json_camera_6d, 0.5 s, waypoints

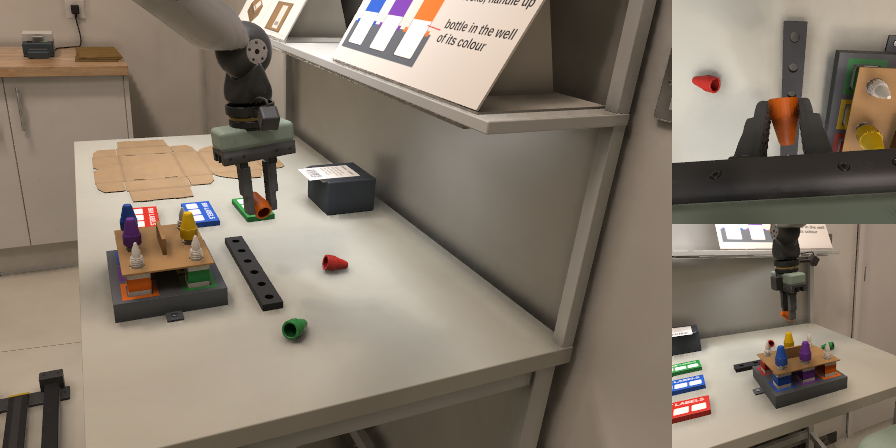R -114 -31 887, 5 93 37, -87 23 -44, 25. Base. Camera 465, 5 -92 -39
{"arm": {"position": [-0.114, -0.031, 0.887], "rotation": [0.489, 0.298, -0.820, -0.871, 0.225, -0.437], "gripper": 0.025}, "base": [0.000, 0.000, 0.000]}

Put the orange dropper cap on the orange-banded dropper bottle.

{"arm": {"position": [-0.206, -0.015, 0.842], "rotation": [0.353, 0.813, -0.463, -0.907, 0.176, -0.382], "gripper": 0.015}, "base": [0.000, 0.000, 0.000]}
